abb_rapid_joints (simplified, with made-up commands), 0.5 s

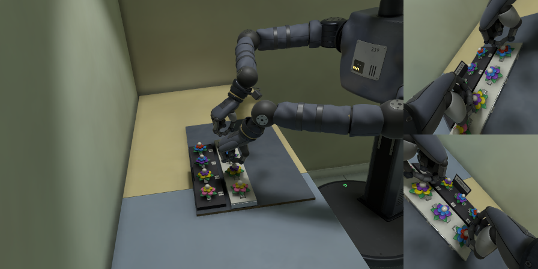R joints 87 37 -96 99 -130 69 -106, 613 -136 67, 0 0 -100, 100 -5 0, 0, tips 17 41 106, 19 50 107, 7 45 62, -10 43 56, -22 42 51. L joints 79 22 -81 67 81 -54 -5, 670 36 66, 0 0 -100, -66 75 0, 0, tips 17 -41 104, 19 -51 106, 7 -44 63, -10 -42 57, -22 -41 51. Torso joints 561. Camera 1059 810 667, -31 -82 -49, -91 40 -9
T_ROB_R: MoveAbsJ [86.9,36.8,-96.2,98.5,-129.5,69.1,-105.6], v10, fine, tool0;
T_ROB_R: g_MoveTo 0.0;
T_ROB_R: Set_thumb [16.8,40.9,106.2];
T_ROB_R: Set_index [19.5,50.1,107.4];
T_ROB_R: Set_middle [6.8,45.0,62.5];
T_ROB_R: Set_ring [-10.1,43.1,56.1];
T_ROB_R: Set_little [-21.9,42.1,50.8];
T_ROB_L: MoveAbsJ [78.8,21.7,-81.0,67.3,81.3,-53.6,-4.5], v10, fine, tool0;
T_ROB_L: g_MoveTo 0.0;
T_ROB_L: Set_thumb [17.0,-40.8,104.0];
T_ROB_L: Set_index [19.4,-50.6,106.3];
T_ROB_L: Set_middle [6.9,-43.8,63.5];
T_ROB_L: Set_ring [-9.8,-42.4,57.0];
T_ROB_L: Set_little [-21.8,-41.4,51.4];
Set_torso [561.2];

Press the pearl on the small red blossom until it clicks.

T_ROB_R: MoveAbsJ [88.0,38.2,-95.8,102.0,-129.0,71.1,-104.6], v40, fine, tool0;
T_ROB_R: g_MoveTo 6.7;
T_ROB_R: Set_thumb [17.4,28.4,106.5];
T_ROB_R: Set_index [18.1,66.3,107.7];
T_ROB_R: Set_middle [5.8,44.8,71.6];
T_ROB_R: Set_ring [-10.1,40.3,63.2];
T_ROB_R: Set_little [-20.7,39.7,58.4];
T_ROB_L: MoveAbsJ [79.5,24.3,-80.7,71.6,80.9,-54.8,-2.6], v40, fine, tool0;
T_ROB_L: g_MoveTo 12.8;
T_ROB_L: Set_thumb [17.1,-25.3,106.3];
T_ROB_L: Set_index [19.0,-68.2,108.6];
T_ROB_L: Set_middle [5.9,-43.9,70.4];
T_ROB_L: Set_ring [-9.8,-40.5,64.6];
T_ROB_L: Set_little [-21.0,-39.4,58.0];
